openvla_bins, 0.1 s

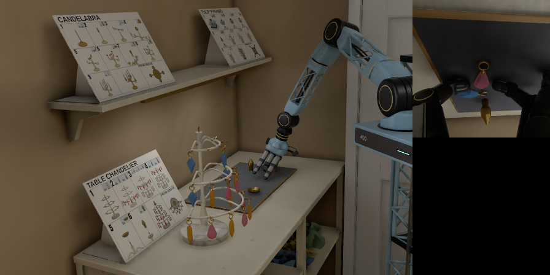R 314 162 2342, -28 89 35, -49 18 -85, 42, tips 0 -33 157, 30 125 157, 0 31 160, -30 123 159. Base. Camera 788, -5 -97 -26

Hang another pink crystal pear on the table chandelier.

128 128 128 128 128 128 71 128 128 128 128 128 128 128 128 128 128 128 128 128 128 128
